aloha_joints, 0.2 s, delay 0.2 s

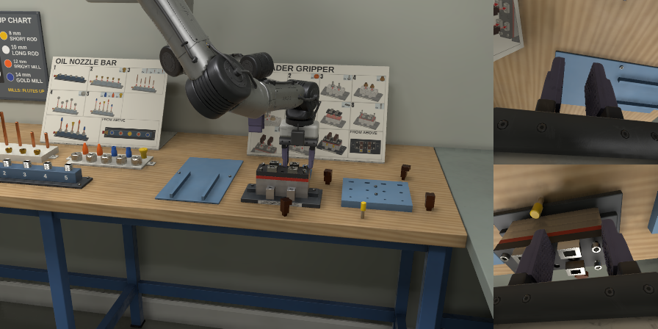R joints 35 15 -78 84 38 -80 -22, 394 -14 90, 0 1 -100, 100 -1 0, 54. L joints -14 17 -29 119 8 -98 33, 256 157 125, 0 0 -100, -1 -100 0, 26. Torso joints 604. Base. Camera 500 -1310 573, -17 92 -36, 98 18 0
[-0.241, 0.302, -0.504, 2.069, 0.136, -1.707, 0.573, 0.28, 0.606, 0.265, -1.358, 1.471, 0.659, -1.398, -0.379, 0.57, 0.604, 0.000, 0.000, 0.000]

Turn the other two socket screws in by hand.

[-0.244, 0.300, -0.506, 2.070, 0.135, -1.706, 0.574, 0.28, 0.588, 0.332, -1.356, 1.539, 0.655, -1.398, -0.375, 0.57, 0.604, 0.000, 0.000, 0.000]
